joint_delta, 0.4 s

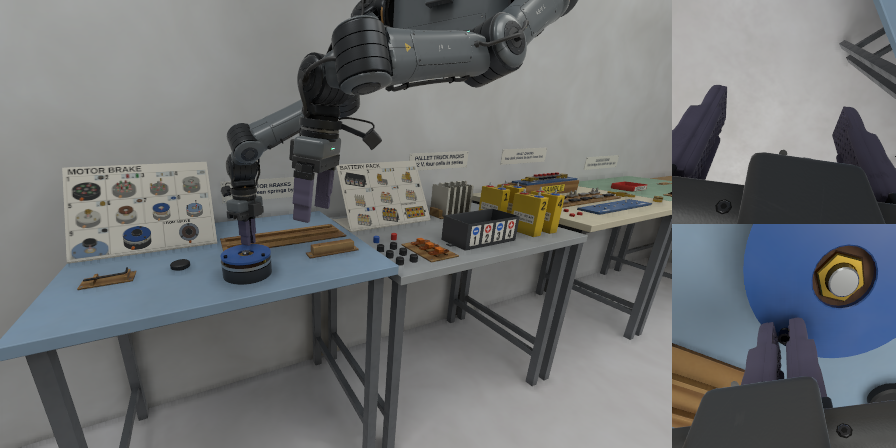R joints 44 -17 69 54 63 -36 149, 487 -349 919, 0 0 -100, 98 20 0, 10. L joints 52 -6 -26 38 -76 -67 28, 587 6 1095, 3 -12 -99, -94 -34 1, 82. Torso joints 701. Base. Camera 984 382 1238, -74 -60 -31, -63 78 0

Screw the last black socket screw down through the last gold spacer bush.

R477506448497502462424508 L499500500501499500501500 B500500500
